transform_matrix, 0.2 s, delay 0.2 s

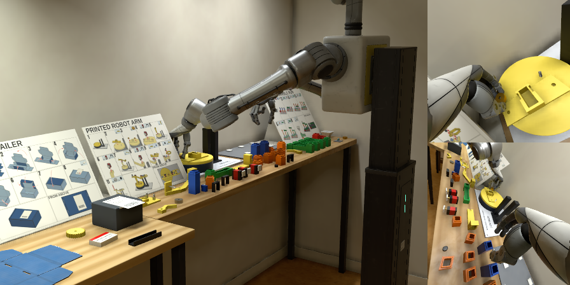R 527 -156 192, 0 0 -100, 67 75 0, 43, tips 14 21 134, 26 80 135, 7 80 135, -11 43 71. L 701 243 85, -1 0 -100, -100 2 1, 18, tips 16 -35 133, 26 -69 135, 6 -69 134, -11 -44 65. Base. Camera -759 2057 604, 57 -80 -20, -82 -58 0
right matrix: -0.745 0.667 -0.003 0.527 0.667 0.745 -0.002 -0.156 0.001 -0.004 -1.000 0.192; gripper: 0.043; thumb: 0.014 0.021 0.134; index: 0.026 0.080 0.135; middle: 0.007 0.080 0.135; ring: -0.011 0.043 0.071
left matrix: -0.020 -1.000 -0.010 0.701 -1.000 0.020 -0.001 0.243 0.001 0.010 -1.000 0.085; gripper: 0.018; thumb: 0.016 -0.035 0.133; index: 0.026 -0.069 0.135; middle: 0.006 -0.069 0.134; ring: -0.011 -0.044 0.065
base: 0.000 0.000 0.000

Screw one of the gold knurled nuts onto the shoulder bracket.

right matrix: -0.745 0.667 -0.003 0.527 0.667 0.745 -0.001 -0.157 0.001 -0.003 -1.000 0.192; middle: 0.007 0.081 0.135
left matrix: 0.803 -0.596 -0.001 0.703 -0.596 -0.803 -0.001 0.242 0.000 0.001 -1.000 0.086; gripper: 0.003; thumb: 0.017 -0.049 0.130; index: 0.024 -0.060 0.132; middle: 0.007 -0.063 0.133; ring: -0.011 -0.045 0.061
